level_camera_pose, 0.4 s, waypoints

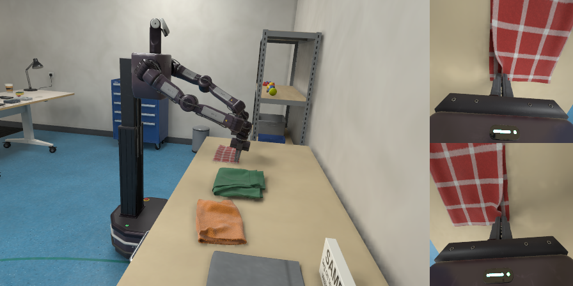R 164 598 1634, -15 99 2, 98 15 -14, 2. L 191 598 1917, -8 100 1, -99 -8 14, 2. Base. Camera 1417, 2 29 96, 100 -6 0
R541649659485599502598515486002 L548650729492600501401492514002 B500500500

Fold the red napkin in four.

R542649659487599502598513486016 L548649729497600500401497515020
